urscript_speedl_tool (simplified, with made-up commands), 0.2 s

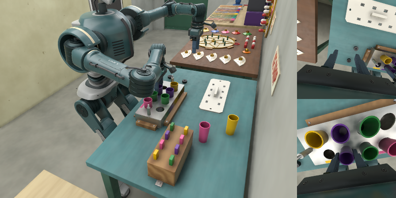R 25 549 890, 0 100 2, -44 1 -90, 41. L 250 432 1119, 1 100 1, -45 1 -90, 53. Base. Camera 627, -3 57 82, 100 5 0

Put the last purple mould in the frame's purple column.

right: speedl(in_tool([0.001, 0.000, 0.007, 0.00, 0.00, 0.00]), a=5)
right: rq_move(171)
left: speedl(in_tool([0.000, 0.000, 0.000, 0.00, 0.00, 0.00]), a=5)
left: rq_move(133)
set_base([0.000, 0.000, 0.00])
